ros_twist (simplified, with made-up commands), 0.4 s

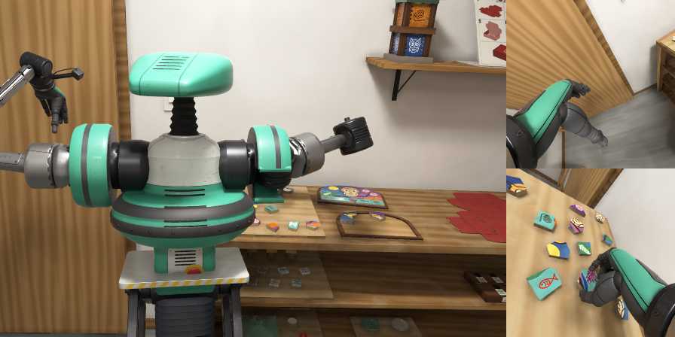R 546 -330 33, 2 1 -100, 62 79 2, 29, tips 15 16 124, 15 76 125, 7 44 72, -10 40 64, -21 39 58. L 447 373 329, 1 0 -100, -100 0 -1, 96, tips 15 12 123, 21 -106 124, 4 -106 125, -13 -107 122, -28 -104 102. Base. Camera -942 15 681, 93 -17 -33, -16 -99 5

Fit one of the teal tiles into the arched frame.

right_twist: {linear: {x: -0.053, y: -0.063, z: 0.080}, angular: {x: 0.00, y: 0.02, z: -0.66}}
right_gripper: {position: 0.013}
right_thumb: {thumb_x: -0.001, thumb_y: 0.009, thumb_z: -0.001}
right_index: {index_x: -0.001, index_y: -0.008, index_z: -0.001}
right_middle: {middle_x: 0.000, middle_y: 0.000, middle_z: -0.011}
right_ring: {ring_x: 0.000, ring_y: 0.000, ring_z: -0.010}
right_little: {little_x: -0.001, little_y: 0.000, little_z: -0.006}
left_twist: {linear: {x: 0.000, y: 0.000, z: 0.000}, angular: {x: 0.00, y: 0.00, z: 0.00}}
left_gripper: {position: 0.096}
left_thumb: {thumb_x: 0.000, thumb_y: 0.000, thumb_z: 0.000}
left_index: {index_x: 0.000, index_y: 0.000, index_z: 0.000}
left_middle: {middle_x: 0.000, middle_y: 0.000, middle_z: 0.000}
left_ring: {ring_x: 0.000, ring_y: 0.000, ring_z: 0.000}
left_little: {little_x: 0.000, little_y: 0.000, little_z: 0.000}
cmd_vel: {linear: {x: 0.000, y: 0.000}, angular: {z: 0.000}}
